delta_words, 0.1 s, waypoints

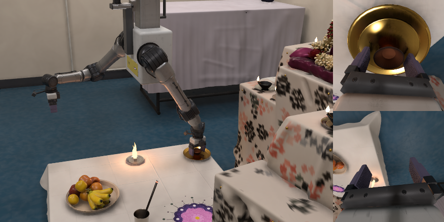R -693 876 2103, 0 100 0, -36 0 93, 94. L 206 1172 2094, -1 100 1, 82 0 58, 84. Base. Camera 1199, 0 39 92, 100 -1 0

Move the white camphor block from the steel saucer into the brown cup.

R right 0 L up 2 tipaway 0 B500500500
